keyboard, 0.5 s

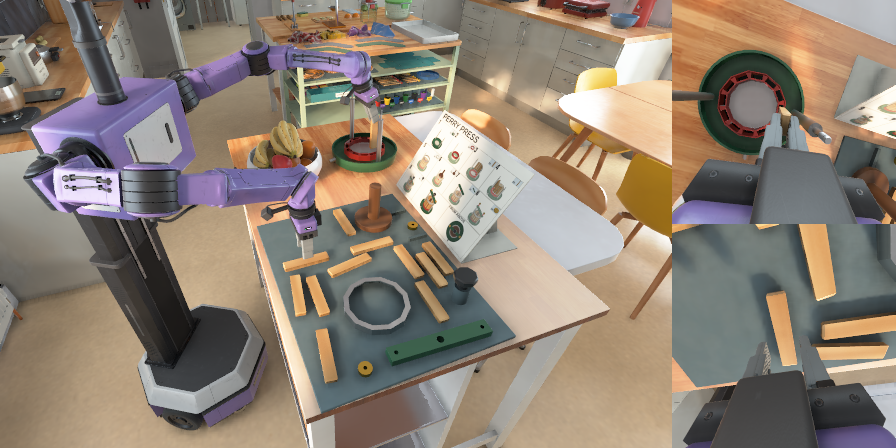R -93 706 756, 0 100 0, 35 0 -94, 41. L 128 575 1296, 33 93 16, 45 0 -89, 11. Base. Camera 1674, -1 64 77, 100 1 0

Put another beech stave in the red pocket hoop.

L> d1 f5 x11
